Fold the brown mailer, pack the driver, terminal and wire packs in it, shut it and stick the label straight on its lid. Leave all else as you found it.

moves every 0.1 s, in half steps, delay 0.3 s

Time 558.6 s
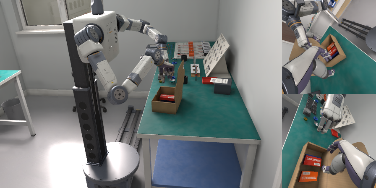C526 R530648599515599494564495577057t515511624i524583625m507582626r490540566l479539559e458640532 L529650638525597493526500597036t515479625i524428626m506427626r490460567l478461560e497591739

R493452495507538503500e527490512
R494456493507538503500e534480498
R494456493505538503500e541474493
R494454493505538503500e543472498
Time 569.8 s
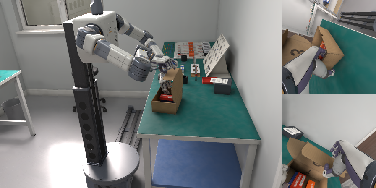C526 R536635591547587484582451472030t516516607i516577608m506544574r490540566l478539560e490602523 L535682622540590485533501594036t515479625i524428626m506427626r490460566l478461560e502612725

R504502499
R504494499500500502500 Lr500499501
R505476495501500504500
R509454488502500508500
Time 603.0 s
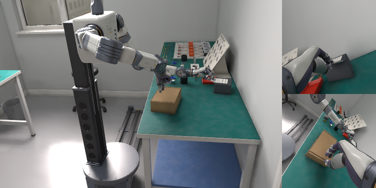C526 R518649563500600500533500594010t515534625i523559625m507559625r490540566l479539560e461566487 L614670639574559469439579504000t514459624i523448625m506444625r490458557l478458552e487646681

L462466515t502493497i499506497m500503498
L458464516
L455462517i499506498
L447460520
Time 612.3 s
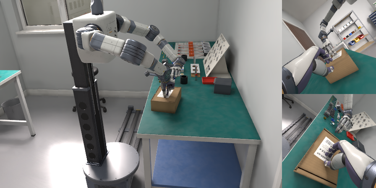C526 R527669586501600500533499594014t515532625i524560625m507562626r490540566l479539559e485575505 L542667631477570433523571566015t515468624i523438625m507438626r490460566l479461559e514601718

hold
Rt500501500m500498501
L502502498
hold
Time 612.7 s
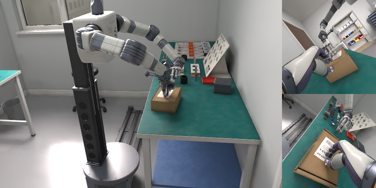C526 R527670586501600501533499594010t515535624i524559625m506560625r490540566l479539559e485576505 L542667631477571433523571567015t515468624i523438625m507438626r490460566l479461559e514601718

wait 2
L502514500
Rt499500500 L500530500
R499512496 L498546498
R500510500 L495552495500498500500
R500510508m501500500 L496544491
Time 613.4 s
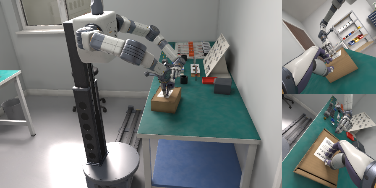C526 R527669586501600501533499594009t515535624i524559625m506559625r490540566l479539559e485576505 L542669631476571433523571567015t515468624i523438625m507438626r490460566l479461559e514601718

R502508516498498502500 L495528487
R506508527 L500512490
R511508539t501504499m500501500e526504533
R516508552t501509498e532500542
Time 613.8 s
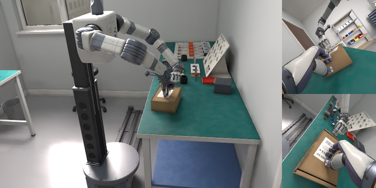C526 R527669587501600500533500594011t514532625i524559625m506558625r490540566l479539559e485575506 L541677630477570433523571567015t515468624i523438625m507438626r490460566l479461559e514607714

R519508555t501508498e533502546 Lm499499500
R519508555t501507498e532508548
R516506554t501507498e526508543
R513498538t501505499e520498532
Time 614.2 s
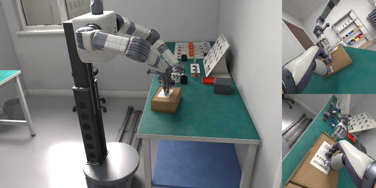C526 R529669595500600499532501595013t514531625i524559625m507559625r490540566l479539559e490575512 L541678629477570433523571566015t515468624i523438625m507438625r490460566l479461559e514608713

R510488518t500500501i501503501m500503501e507496511
R506484474t500497501m499504501e486496476 Lm500498500
R500484436m500501500e464498443 L499500496
R497490408e450504427 Lm501498501
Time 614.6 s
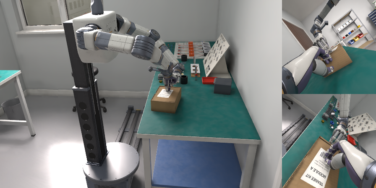C526 R532669604500600500532500595005t515538623i523558625m507558625r490540566l479539559e496575520 L541679629477570433523571566015t515468624i523438625m506439625r490460566l479461559e514608713

R497496408t500499500
R498510431i500499500
R498522464
R504520501
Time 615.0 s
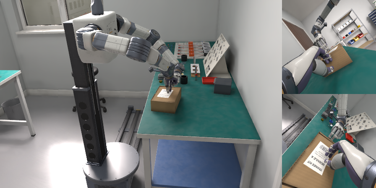C526 R532666591500600500532500595010t515535624i524560625m507560625r490540566l479539559e490575512 L541678629477570433523571567015t515468624i523438625m506438625r490460566l479461559e514608713

R510514526 Lm500498500
R515506546i500501500
R516506554e535498543
R519506557e535496547
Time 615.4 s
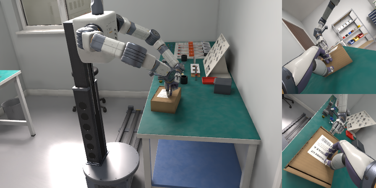C526 R533669586500600500532500595010t515534624i524559625m507560625r490540566l479539559e485579505 L540678628477570433523571567015t515468624i523438625m507438626r490460566l479461559e514608713

R519506557 Lm500499501
R518502553
R512498544t499503500
R494490518
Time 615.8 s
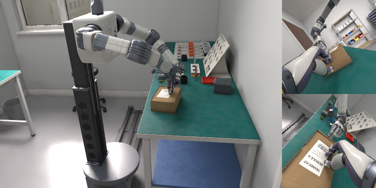C526 R536669596500600500532500595013t515532624i524559625m507560625r490540566l479539559e491578513 L540678629477570433523571567016t515468624i523438625m506437625r490460566l479461559e514608713

R474484485t500501500i500502501
R448484452t500499500e476462456
R430492438i499500500e459474438
R428500437t500499500i500499500e449494432 Lm499500500
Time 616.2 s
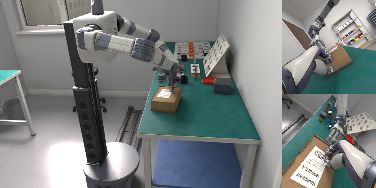C526 R537668602500600500532500595010t515535624i524560625m507560625r490540566l479539559e495578520 L541679629477570433523571567016t515468624i523438625m507437626r490460566l479461559e514608713

R441510448e454506443
R464518469e475514473
R488522494e495514495
R505518523e517512521 Lm501500500
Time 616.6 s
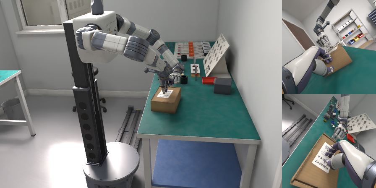C526 R524667591500600500532500595011t515534624i524560626m507560625r490540566l479539559e488573508 L540679629477570433523571567015t515468624i523438625m506438626r490460566l479461559e514608713

R516510542
R518508553 Lm501499500
R519508557t500503500
R520508559
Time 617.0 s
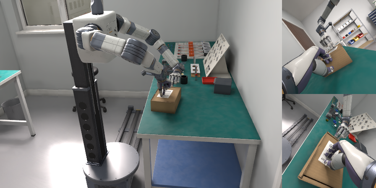C526 R522670591500600500532500595012t515532625i524559625m507560625r490540566l479539559e486575506 L540678628477570433523571567015t515468624i523438625m506438625r490460566l479461559e514608713

R519508557t501506499
R515508548t501508499
R512508534t501508498
R507508521
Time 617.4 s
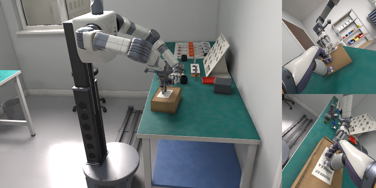C526 R525670602500600499532501595015t514529625i524559626m507560625r490540566l479539559e492577514 L540678628477570433523571567015t515468624i523438625m507438625r490460566l479461559e514608712

Rt500504499i500504501m500501501
hold
Rm500502501
Rt500502499i501503500
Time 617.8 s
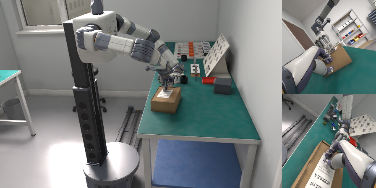C526 R527670608500600500532500595007t515536624i523557625m507559624r490540566l479539559e495579520 L540679629477570433523571567015t515468624i523438625m507438625r490460566l479461559e514608713

R502504500 L502500502m499498500
R502500500m499502501 L503498503
R502488498t500499500i500502501e502482500 L505494511
R501470494t500497501i500500501m500502502e498474492 L506488519m500500501
R500460492i500498500m501500500e495468487 L508484525m501501500
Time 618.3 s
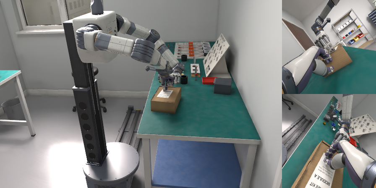C526 R527670608500600500532500595008t515537624i524560625m506559625r490540566l479539559e495579520 L540678629477570433523571567015t515468624i523438625m506438625r490460566l479461559e514608713

R500462492 L507482523
R499474494m500499499 L506488517
L502494510
hold
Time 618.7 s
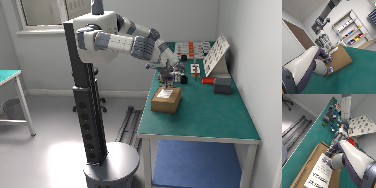C526 R528665606500600500532500595011t515535624i524561626m506561626r490540566l479539559e495575518 L542676632477570433523571567016t515468624i523438625m506437626r490460566l479461559e514607715

R500500500
hold
hold
hold
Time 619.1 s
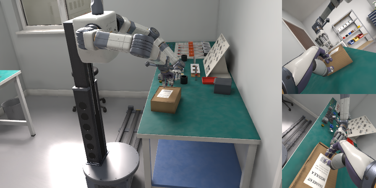C526 R527662606500600500532500595010t515535624i524560625m506560625r490540566l479539559e494572517 L542675634477571433523571567016t515468624i523438625m507437625r490460566l479461559e514605716

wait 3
R498494492t500487500i500512500m500512500 L501494506t500512500i500488500m500488500
R497486480t500476500i500524500m500522500 L503484512t500524500i500477500m500477500
R493474461t500475500m500523500 L507470523
R489464445i499516500m500516500 L509460531
R486454429 L513450538
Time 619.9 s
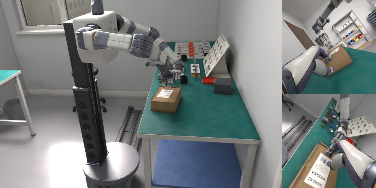C526 R527661605500600500532500595021t515529624i524565625m506565625r490540566l479539559e494572517 L542674635477570433523571567026t515473625i523432625m507432625r490460566l479461559e514605716

R483450418e439474432 L513444540
R482452412e430474430 L513444538
R479458410e422484430 L510448533
R477462409e420492436 L508454525
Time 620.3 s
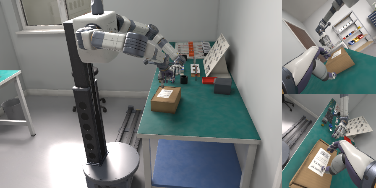C526 R525654593500600500532500595062t515508624i523585626m506585625r490540566l479539559e487568507 L545666641477571433523571567062t515492624i523415625m507415625r490460566l479461559e512600721

R476466405e414496440 L507458521
R476466405 L506458519
R477470407 L506458519
R476472415 L506462517
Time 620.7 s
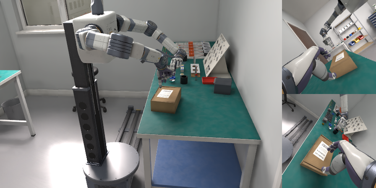C526 R520645575500600500532500595063t515508624i523586626m506586625r490540566l479539559e471565493 L547656647477571433523571567062t515492624i523415625m507414625r490460566l479461559e510594727

R481476428 L505468513
R488482447 L504478509
R492488465 L503484505
R496494482 L501492504
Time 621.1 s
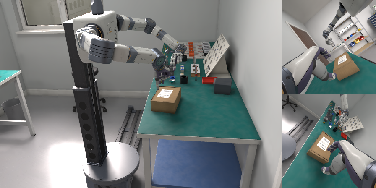C526 R515639557500600500532500595063t515508624i523586626m506586625r490540566l479539559e454565484 L548648651477571433523571567062t515492624i523415625m507414625r490460566l479461559e509589730

L500498502
hold
hold
hold
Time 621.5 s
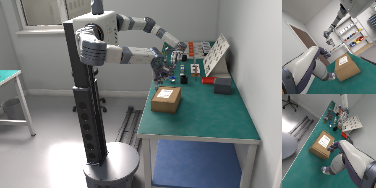C526 R514637551500600500532500595063t515508624i523586626m506586625r490540566l479539559e446566481 L548645652477571433523571567062t515492624i523415625m507414625r490460566l479461559e508588732

hold
hold
hold
hold
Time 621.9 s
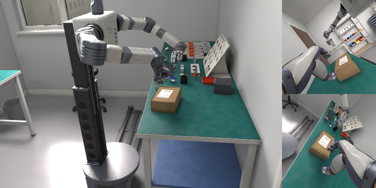C526 R514637551500600500532500595063t515508624i523586626m506586625r490540566l479539559e446565481 L548645652477570433523571567062t515492624i523415625m507414625r490460566l479461559e508588732

hold
hold
hold
hold
